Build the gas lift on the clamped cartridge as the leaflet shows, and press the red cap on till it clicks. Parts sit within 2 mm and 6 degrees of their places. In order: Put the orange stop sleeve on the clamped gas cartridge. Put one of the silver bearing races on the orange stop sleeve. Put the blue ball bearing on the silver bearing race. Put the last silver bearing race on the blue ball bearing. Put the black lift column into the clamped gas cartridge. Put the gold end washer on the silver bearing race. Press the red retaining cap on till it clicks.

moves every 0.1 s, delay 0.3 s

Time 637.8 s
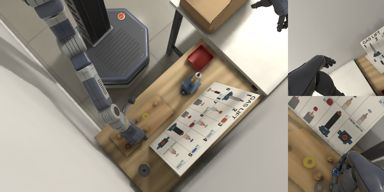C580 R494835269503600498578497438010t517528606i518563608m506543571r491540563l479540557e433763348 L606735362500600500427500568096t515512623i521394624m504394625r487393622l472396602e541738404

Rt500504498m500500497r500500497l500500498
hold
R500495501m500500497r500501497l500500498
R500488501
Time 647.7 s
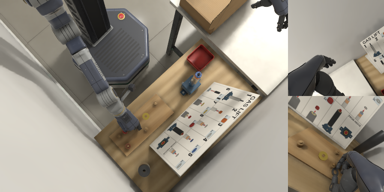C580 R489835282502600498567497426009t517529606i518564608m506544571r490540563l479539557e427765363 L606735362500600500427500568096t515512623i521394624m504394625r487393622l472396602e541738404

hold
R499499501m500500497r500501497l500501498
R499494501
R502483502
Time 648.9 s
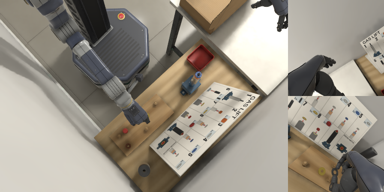C580 R499813288502600497569497427010t518529607i518563609m506545563r490542556l478542551e426765365 L606735362500600500427500568096t515512623i521394624m504394625r487393622l472396602e541738404

R536467523501496500500
R537469523500496500500
R538470524500497500500
R538471524500497500500
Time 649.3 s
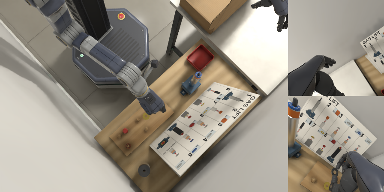C580 R515798297502600498572497431010t518529607i518563609m506545563r490543556l478542551e430765360 L606735362500600500427500568096t515512623i521394624m504394625r487393622l472396602e541738404

R538471524500497500500
R539473525501496500500
R540474525
R538477524500498500500
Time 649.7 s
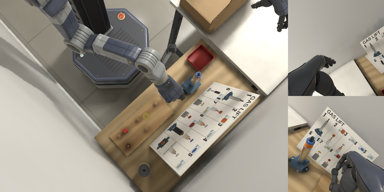C580 R531785308502600498575497434010t518529607i518563609m506545563r490543556l478542551e440763353 L607735362500600500427500568096t515512623i521394624m504394625r487393622l472396602e541738404

R533481522500498499500
R525488517
R516495511
R508499506
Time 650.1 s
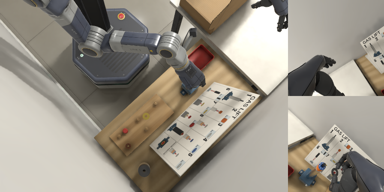C580 R549775318502600498578498437010t518529607i518563609m506545563r490543556l478542551e455757348 L607735362500600500427500568096t515512623i521394624m504394625r487393622l472396602e541738404

hold
hold
hold
hold
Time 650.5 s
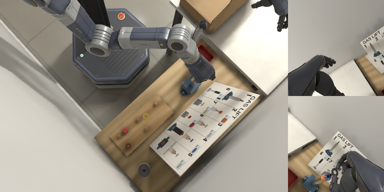C580 R556773322502600498578497438010t518529607i518563609m506545563r490543556l478542551e462754348 L607735362500600500427500568096t515512623i521394624m504394625r487393622l472396602e541738404

hold
R498500499
R497500499
hold
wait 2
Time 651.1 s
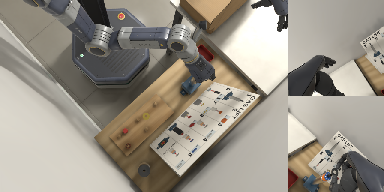C580 R555773322503600499578497438010t518529607i518563609m506545563r490543556l478542551e461754348 L607735362500600500427500568096t515512623i521394624m504394625r487393622l472396602e541738404

R499504501
R499509501t499504497
R498511501
R498509500499500500500
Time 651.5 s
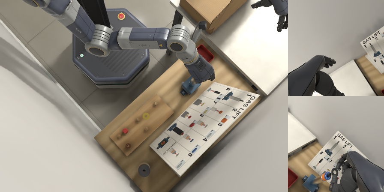C580 R555773322503600499578497438010t518529607i518563609m506545563r490543556l478542551e461754348 L607735362500600500427500568096t515512623i521394624m504394625r487393622l472396602e541738404

R498507500
R499505500
R499505500
R499505500
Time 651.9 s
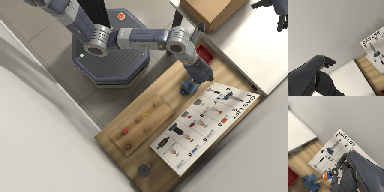C580 R555777322502600498578497438010t517529607i518564609m506545563r490543556l478542551e460755348 L607735362500600500427500568096t515512623i521394624m504394625r487393622l472396602e541738404

R499506500
R499507500
R499506500
R499503500
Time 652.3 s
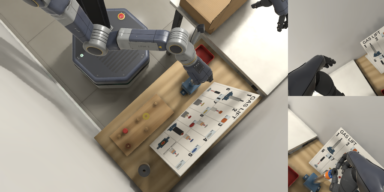C580 R555780322502600498578497438009t517529606i518564609m506545563r490543556l478542551e459755349 L607735362500600500427500568096t515512623i521394624m504394625r487393622l472396602e541738404

hold
hold
Rt499503498i501495497
R499499500t500501499i501498499
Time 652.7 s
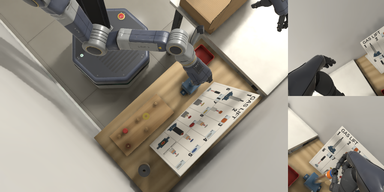C580 R555783322502600498578497438009t517529606i518563609m506545563r490543556l478542551e458756349 L607735362500600500427500568096t515512623i521394624m504394625r487393622l472396602e541738404

R499498500t500499500i500501500
R499496500t500497500i500502500
R498489500t500496501i499504500
R497482498t499493501i499508500m500499502r500499502l500499501
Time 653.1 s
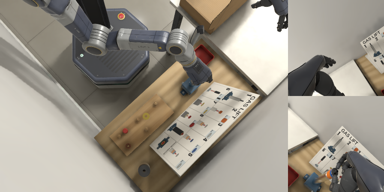C580 R555783322502600498578497438010t517529606i518564609m506545563r490543556l478542551e458756349 L607735362500600500427500568096t515512623i521394624m504394625r487393622l472396602e541738404

R491482486t498489502i498514500m500499506r500498504l500499504
R483488473500501500500t498484509i498517508r500497505l500499503
R476494462501502500500t497489507m500500506r500499506l501499505
R472498455501503501500m500500506l500500503
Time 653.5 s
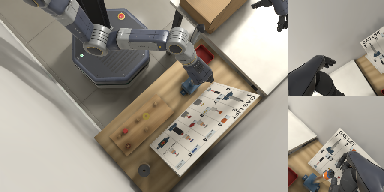C580 R555778322502600498578497438016t517525607i517568609m506545563r490543556l478541551e459755349 L607735362500600500427500568096t515512623i521394624m504394625r487393622l472396602e541738404

R471501451500504501500t499498501i500501501r500501504l500500503
R471503451500504500500t500499501r500500502l500500502
R471504452500504500500t501499501m500500501r500500502
R471505452500505500500r500499501
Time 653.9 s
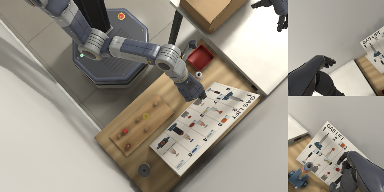C580 R544775303501600498576498435038t514510615i515585616m506544572r490541563l478540556e456756345 L607735362500600500427500568096t515512623i521394624m504394625r487393622l472396602e541738404

R471506453500505500500r500499501l500500501
R472507453500505500500
R472507452500505501500
R472506452500505501500l501499501
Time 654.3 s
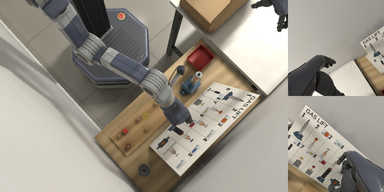C580 R532778282501600499571498430039t515509616i515585616m506544574r490540565l478540558e452756341 L607735362500600500427500568096t515512623i521394624m504394625r487393622l472396602e541738404

R471507452500505500500
R471507453500505500500
R471508453500504500500
R472508454499503500500
